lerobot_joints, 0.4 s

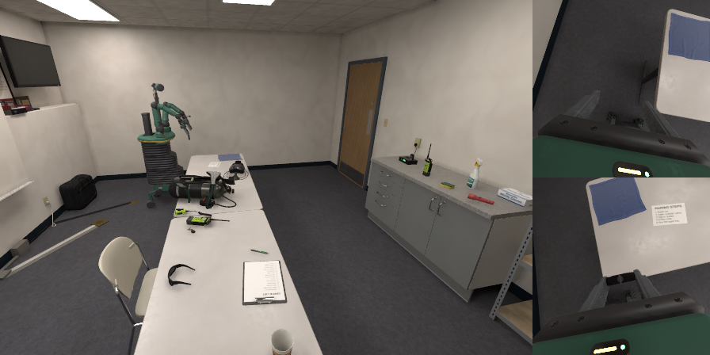R joints -8 -10 -7 136 -2 31 2, 420 -191 354, 41 0 -91, 1 -100 0, 53. L joints 98 32 117 135 -52 47 49, 419 190 353, 40 0 -91, 0 -100 0, 90. Torso joints 670. Base. Camera 900 -3772 1045, 16 92 -36, 99 -17 0
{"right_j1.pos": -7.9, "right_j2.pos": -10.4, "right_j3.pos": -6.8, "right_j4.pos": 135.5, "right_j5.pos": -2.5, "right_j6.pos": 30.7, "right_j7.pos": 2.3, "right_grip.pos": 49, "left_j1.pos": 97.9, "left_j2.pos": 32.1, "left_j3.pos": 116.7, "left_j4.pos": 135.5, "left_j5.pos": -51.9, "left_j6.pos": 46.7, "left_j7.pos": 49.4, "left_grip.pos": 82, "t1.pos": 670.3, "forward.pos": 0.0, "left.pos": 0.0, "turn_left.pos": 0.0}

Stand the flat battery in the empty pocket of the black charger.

{"right_j1.pos": -7.9, "right_j2.pos": -10.1, "right_j3.pos": -5.7, "right_j4.pos": 135.1, "right_j5.pos": -3.4, "right_j6.pos": 30.9, "right_j7.pos": 4.2, "right_grip.pos": 40, "left_j1.pos": 97.9, "left_j2.pos": 32.7, "left_j3.pos": 115.6, "left_j4.pos": 135.3, "left_j5.pos": -52.2, "left_j6.pos": 46.4, "left_j7.pos": 48.5, "left_grip.pos": 82, "t1.pos": 670.4, "forward.pos": 26.2, "left.pos": 23.3, "turn_left.pos": 0.0}
